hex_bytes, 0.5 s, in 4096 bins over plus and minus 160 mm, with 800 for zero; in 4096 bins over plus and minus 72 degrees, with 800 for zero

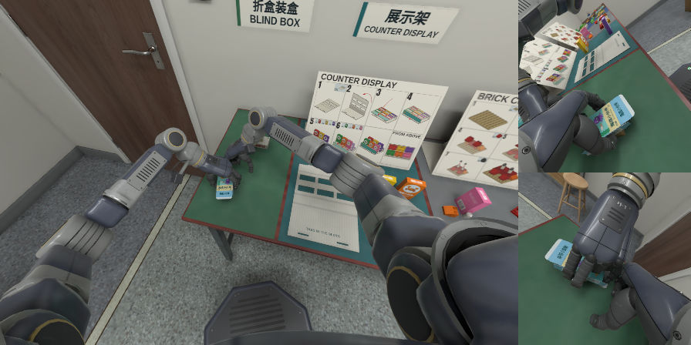R -71 593 449, 15 98 -14, -98 16 13, 45, tips 15 6 124, 15 89 126, 6 44 74, -10 41 66, -21 39 60. L -122 592 379, 6 100 0, -100 6 0, 51, tips 16 -17 124, 23 -83 126, 7 -83 125, -10 -40 61, -21 -40 56. Base. Camera 615, 0 81 59, 100 0 0

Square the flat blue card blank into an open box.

8008008008008008008818008008007FF7ED7FF80080080080080080080080080080A8357EA83C8007FFA0C7FE7F07FF80180E8038008008008017F37E47F77F97D9800800800
